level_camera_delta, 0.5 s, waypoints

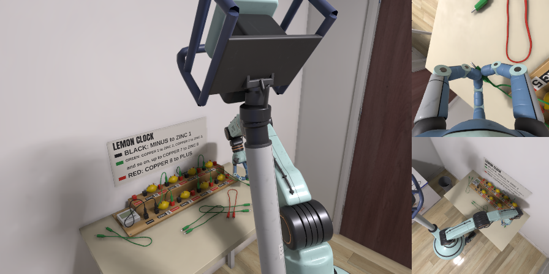R 183 631 1095, 24 90 -36, -60 43 68, 4, tips 0 -7 126, 11 4 133, -12 2 133. Base. Camera 697, -1 34 94, 100 4 0

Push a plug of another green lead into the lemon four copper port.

R500550499494498486496t500499502i487494489m514497490 B500500500
